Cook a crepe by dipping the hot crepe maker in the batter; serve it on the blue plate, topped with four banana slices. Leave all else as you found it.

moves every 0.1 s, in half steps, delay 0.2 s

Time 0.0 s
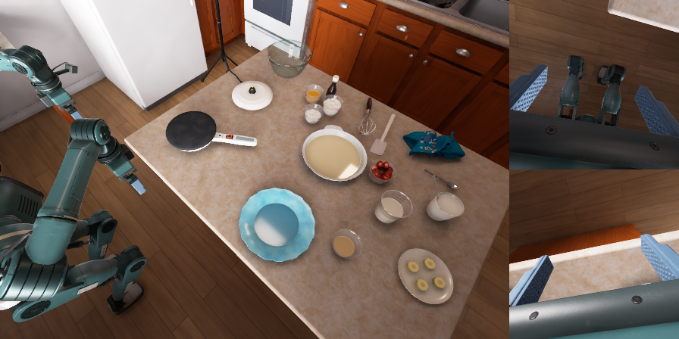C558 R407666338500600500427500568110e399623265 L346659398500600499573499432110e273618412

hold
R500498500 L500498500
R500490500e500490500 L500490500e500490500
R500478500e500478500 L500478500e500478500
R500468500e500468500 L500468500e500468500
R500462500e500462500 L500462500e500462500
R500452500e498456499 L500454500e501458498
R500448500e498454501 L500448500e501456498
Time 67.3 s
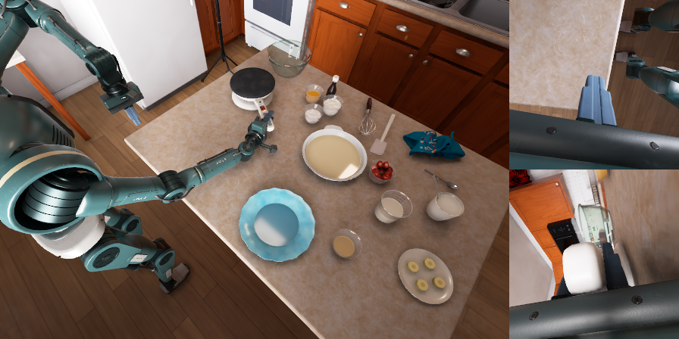C558 R516691432547501588500600498022e432675337 L399663394510599489426500433000e333591441

hold
hold
hold
hold
hold
hold
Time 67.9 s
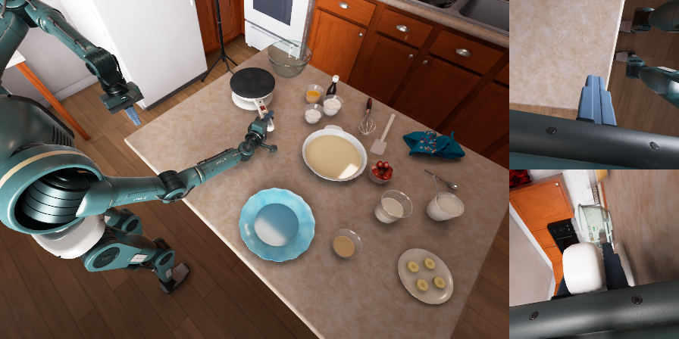C558 R516691432547501588500600498022e432675337 L399663394510599489426500433000e333591441

hold
hold
hold
hold
hold
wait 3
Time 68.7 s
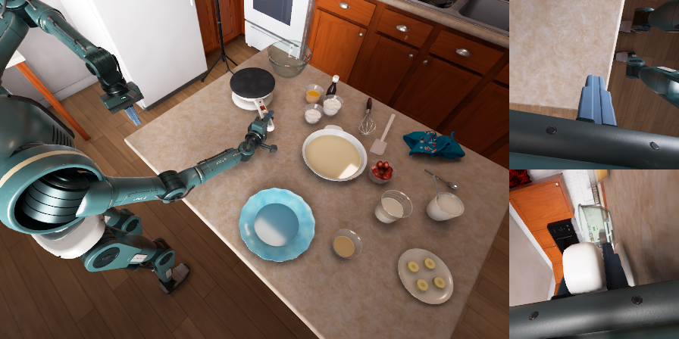C558 R516691432547501588500600498022e432675337 L399663394510599489426500433000e333591441

hold
hold
hold
hold
hold
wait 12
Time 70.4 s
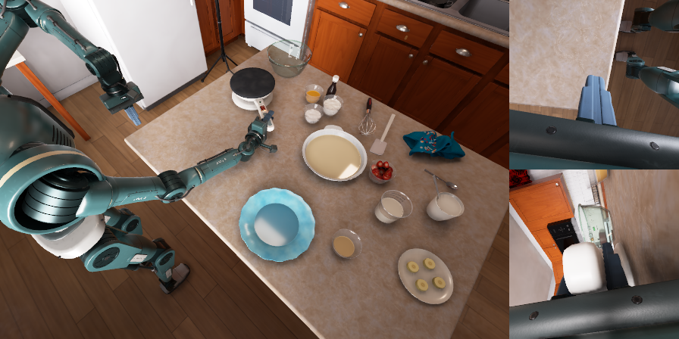C558 R516691432547501588500600498022e432675337 L399663394510599489426500433000e333591441

hold
hold
hold
hold
hold
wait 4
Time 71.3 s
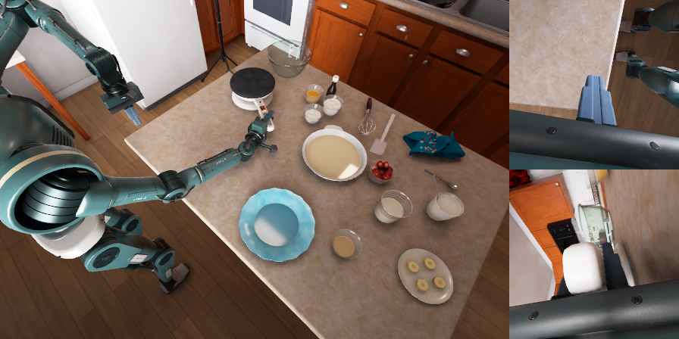C558 R516691432547501588500600498022e432675337 L399663394510599489426500433000e333591441

hold
hold
hold
hold
hold
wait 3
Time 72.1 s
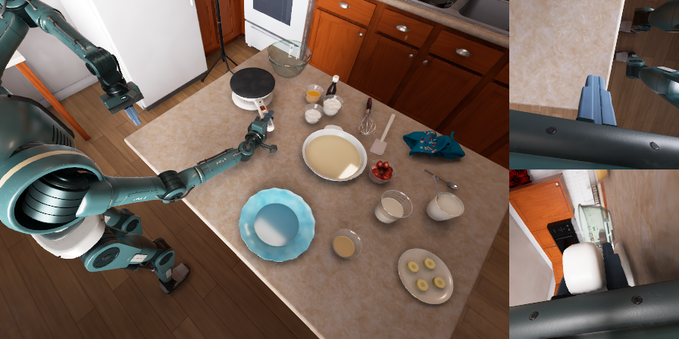C558 R516691432547501588500600498022e432675337 L399663394510599489426500433000e333591441

hold
hold
hold
hold
hold
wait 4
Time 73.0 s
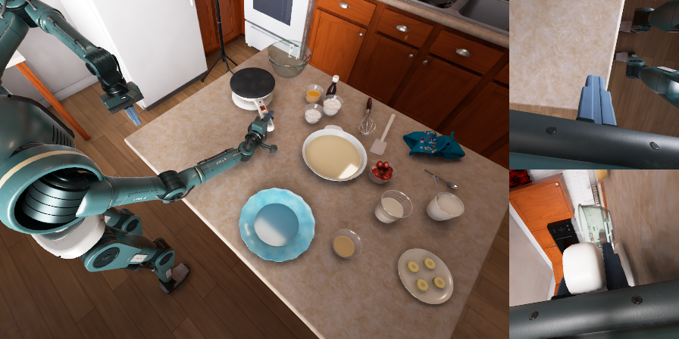C558 R516691432547501588500600498022e432675337 L399663394510599489426500433000e333591441

hold
hold
hold
hold
hold
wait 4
